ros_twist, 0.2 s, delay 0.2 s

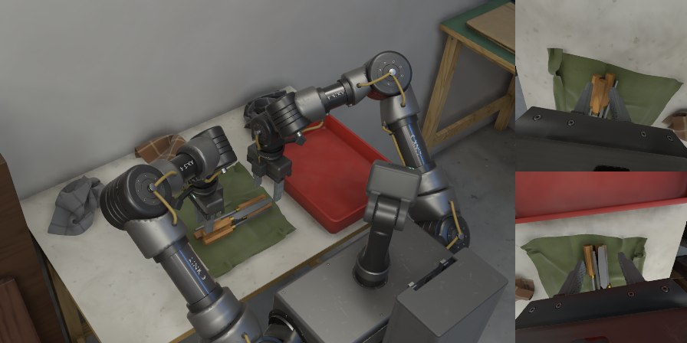R 463 -82 77, 0 0 -100, -99 -10 0, 59. L 468 106 67, 0 0 -100, 100 -7 0, 30. Base. Camera -388 659 1212, 56 -46 -69, -61 -79 3

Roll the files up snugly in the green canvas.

right_twist: {linear: {x: -0.035, y: 0.000, z: -0.002}, angular: {x: 0.00, y: 0.00, z: 0.64}}
right_gripper: {position: 0.053}
left_twist: {linear: {x: -0.037, y: 0.021, z: 0.011}, angular: {x: 0.00, y: 0.00, z: -0.71}}
left_gripper: {position: 0.030}
cmd_vel: {linear: {x: 0.000, y: 0.000}, angular: {z: 0.00}}
